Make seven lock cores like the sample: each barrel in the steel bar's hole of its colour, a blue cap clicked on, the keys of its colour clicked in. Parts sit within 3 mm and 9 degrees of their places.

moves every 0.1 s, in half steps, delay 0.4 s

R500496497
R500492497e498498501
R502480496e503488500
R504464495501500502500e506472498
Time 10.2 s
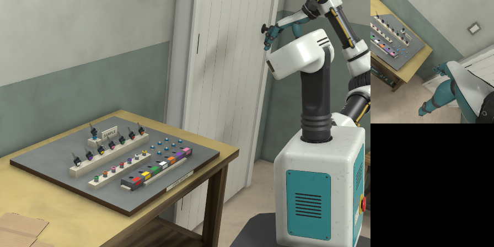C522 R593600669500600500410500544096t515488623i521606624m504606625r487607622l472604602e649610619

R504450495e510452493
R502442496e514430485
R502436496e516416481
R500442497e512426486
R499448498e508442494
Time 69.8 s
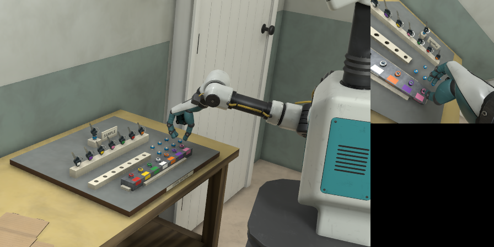C522 R514671644500600500413500549023t515528624i524566625m506566625r490540566l479539559e610635602

Rt500471501i496530501m499477467
Rt500467498i493530497m500484457
Rt501476496i494520495m501494470
Rt500488497i496509497
Rm500500495
Rm500501496
R500496497500498500500t500506502i499494502
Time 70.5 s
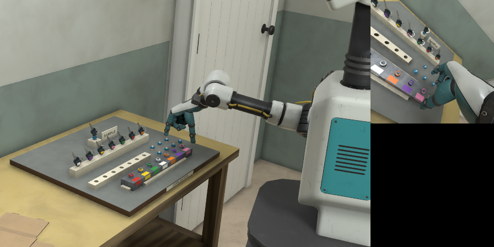C522 R514671644500600500413500549066t515491624i517603625m506543580r490540566l479539559e610635602

R498496497500496500500t500512502i499488502
R495496496500492500500t500511501i500488501
R489496496500484500500t500510499i500489497
R486496495500478500500t500508494i500490490
R482496493500472500500t500510489i501488483
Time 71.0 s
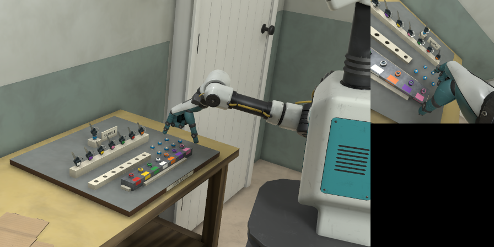C522 R514671644500600500412500547058t515497625i515596626m506543574r490540566l479539559e610635602

R481496491500470500500t500511484i501490486
R480496493500470500500t501511487i501490492
R480496493500470500500t501512492i501490498
R481496491501470502500t501510498i501495500
R481496491501470502500t501509499i501495500
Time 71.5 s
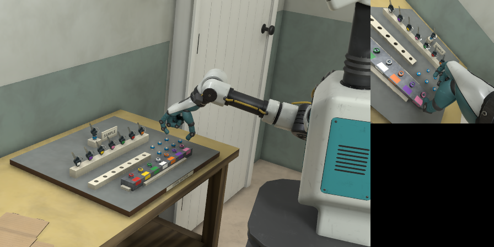C522 R510671643500600500404500527032t516514611i516577608m506543574r490540566l479539559e605636602

R482496493500470500500t500499500i500499500
R481496494500470500500i500497499m500500498r500500498l500500498
R482496493500470500500t500501500i500498500m501500500r499500500l501500500
R481496491500470500500m500500501l500500501
R481498491500470500500t501504500r500500501l500500501
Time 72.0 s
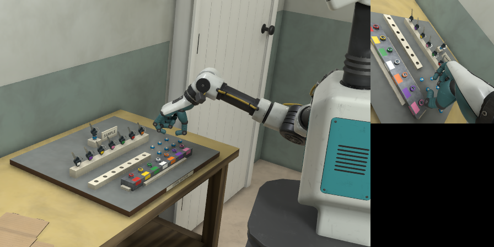C522 R505671642500600500400500503015t517526606i517568608m506543574r490540566l479539559e596638601

R481500491500470500500t500501500i500498500
R485506493500474500500t500502499i500497499m500500497r500500497l501500498
R488516494500478500500t500500499i500499500m500501500r500500499l501500500
R492530493500486500500t500501500i500501500m500500501r500500501l500500501
R496538495l500500501
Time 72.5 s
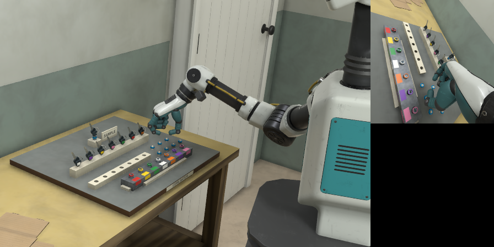C522 R500672640500600500403500477013t517527606i517566608m506543574r490540566l478539560e584638599

R500546497
R503548498
R503544498
R502536496
R500522497
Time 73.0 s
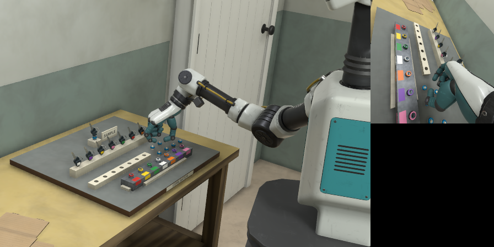C522 R498680640500600500406500467011t517528606i518566607m506543574r490540566l479539560e578639596

R500512497
hold
hold
hold
hold
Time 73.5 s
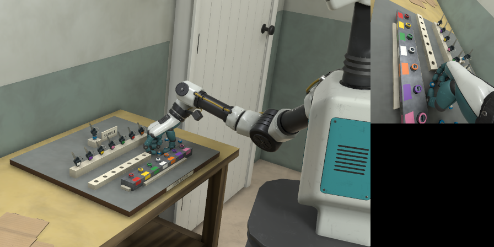C522 R498689640500600500406500467011t517528606i518566607m506543574r490540566l479539560e576641594

Rt500505500i500496500
hold
Ri500495500
Ri501495500
Ri501495500
Rt501498500i500499500
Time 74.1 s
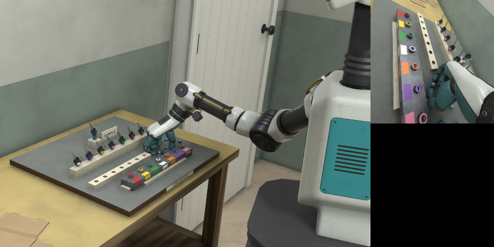C522 R498689640500600500406500467007t517532606i518563608m506543574r490540566l479539560e576641594

Rt501501499i500499499m500500498r500500498l500500498
Rm500500497r500500497
Rt500503499i500497499m500500497r500500497l501500497
Rm500500497r500500497
R503490498m500500497r500500497l501501498
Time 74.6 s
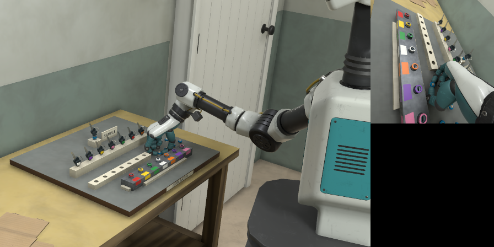C522 R498689640500600500406500467005t517532606i518560608m506543574r490540566l479539559e576641594

R503482498t501503499i501497499m500500497l500501498
R503466498i501496499m500500497r500501498
R500446497
R503440490
R508450477
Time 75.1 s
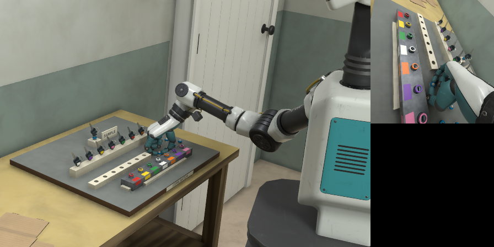C522 R498689640500600500406500467004t517533606i518560608m506543569r490540561l479540556e577641595

R518470454
R526484431
R527496425
R520504443
R511508467
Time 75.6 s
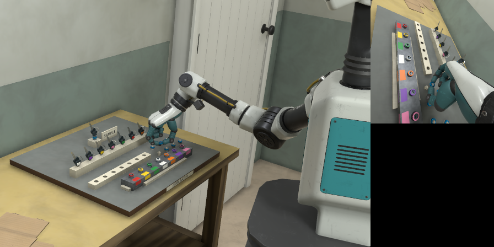C522 R499678637500600500406500467003t518533606i519559608m506543567r490541560l479540555e583640597

R502512486
R501510494
R500504497
R502498499500498500500
hold
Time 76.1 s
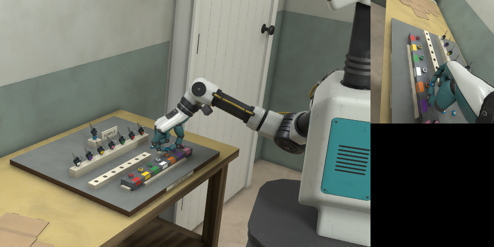C522 R504679624500600500406500467003t518533606i519559608m506543567r490541560l479540555e595643596

hold
R500502497
R500506497
R500508497
R500508497
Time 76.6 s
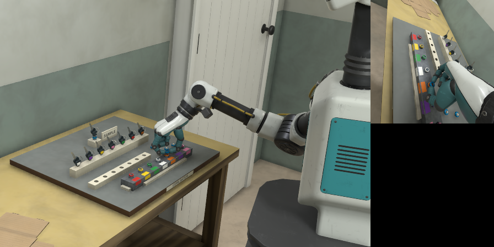C522 R504680624500600500406500466003t518533606i519559608m506543567r490541560l479540555e594643596

hold
hold
hold
Rt500501500i500498499
Rt500500499i500499500
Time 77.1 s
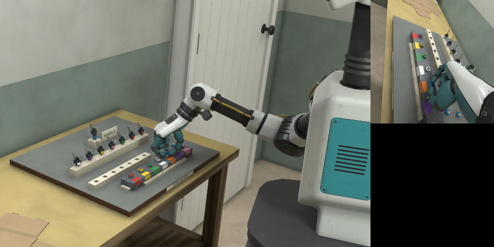C522 R504682624500600500406500466003t518533606i519559608m506543567r490541560l479540555e594645595

Rt500498500i500502500
Rt500495502i500504500
Rt499494501i499507499m500500502r500500502l500500501
Rt499497500m500500505r500499503l500500502
Rt500500499i499502500m500500505r500499504
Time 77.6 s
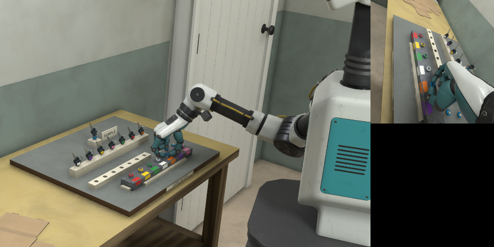C522 R504682624500600500406500466005t518532606i518560609m506543567r490541560l479540555e594645595

Rm500500504l500500502
R502492499m500500503r500500502
R502484499r500500502l500500502
R501474502
R500468507
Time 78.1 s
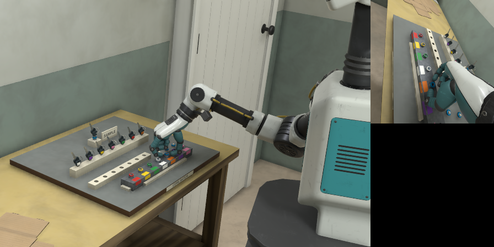C522 R504683624500600500406500466012t517528607i517566608m506543572r490540564l478540556e594645595

R500472527l501499501
R502484556
R501494579
R502496593
R502498583
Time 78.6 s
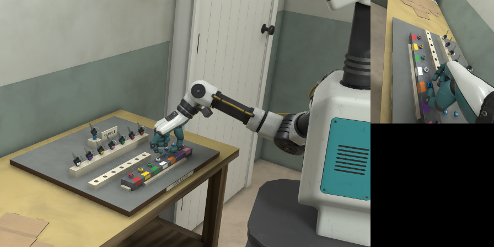C522 R504678627500600500406500466011t518528606i517566608m506543574r490540566l479540559e593642597

R501502559
R503512530
R503526510
R502536499
R502542496
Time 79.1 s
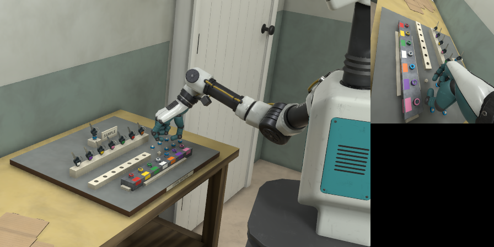C522 R503678647500600499406500466011t518528606i517566608m506543574r490540566l479539559e579635600

R502536499
R500526497
R500510497
hold
hold
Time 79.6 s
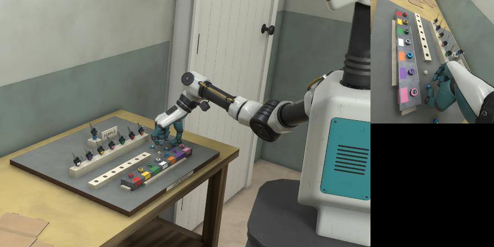C522 R504686649500600500406500466011t518528606i517566608m506543574r490540566l479539559e576635598

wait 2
Ri500500499
Rt500505500i501495500
hold
R502496496i501495500
Rt500502500i500495500
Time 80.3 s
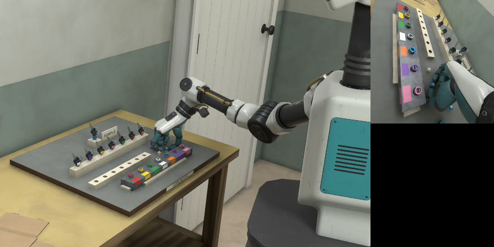C522 R503689649500600500406500466011t518528606i517566608m506543574r490540566l479539559e575636598

Rt500498500i500499500
Rt500499499i500498499m500500499r500501499l500500499
Rt500501498i500498498m500500497r500500497l500500497
Rt500503499i500496499
R502490496m500500497r500500497l500500497
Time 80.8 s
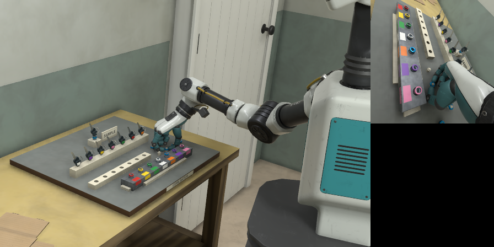C522 R503689649500600500406500466005t518532607i518560608m506543574r490540566l479539559e575636597

R502482496m500500497r500500497
R503468498t501503499i501496498m500500497l500501498
R503450498m500500497r499501498
R501444492t500503499m500501498l500501499
R499452481
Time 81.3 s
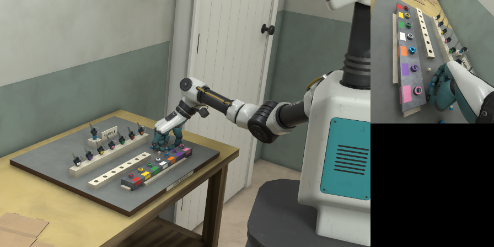C522 R503689649500600500406500466004t517532606i518559608m506543570r491540562l479539556e575636598

R494466462
R489482434r500501499
R485492409
R483496396
R482496394
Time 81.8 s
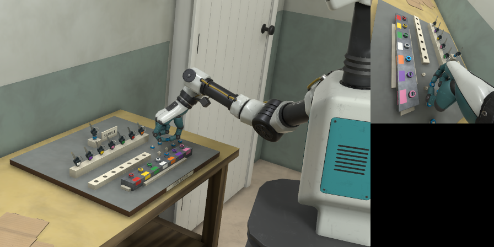C522 R503678647500600500406500466004t518533607i519559608m506544567r490541560l478541554e580636599

R482498399
R488500420
R492504449
R497508475
R500512490
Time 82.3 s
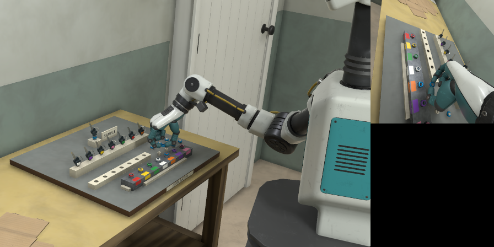C522 R499677624500600500406500466004t518533607i519559608m506544567r490542559l478541554e588646594

R502510496
hold
hold
R500496497
hold
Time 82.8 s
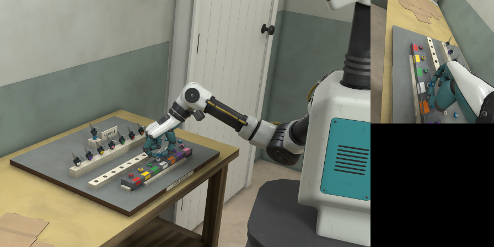C522 R498680615500600500406500466004t518533607i519559608m506544567r490542559l478541554e589649590

hold
R500500497
R499506498
R500508497
R502506499
R502502499
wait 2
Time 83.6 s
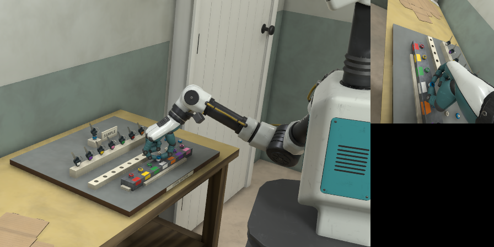C522 R497681615500600500406500466004t518533607i519559608m506544567r490542559l478541554e588650590

Rt500502499i500497499
Rt500501500i500499500
Rt500499500i500501500
Rt500497500i500503500
Rt500495500i500505499
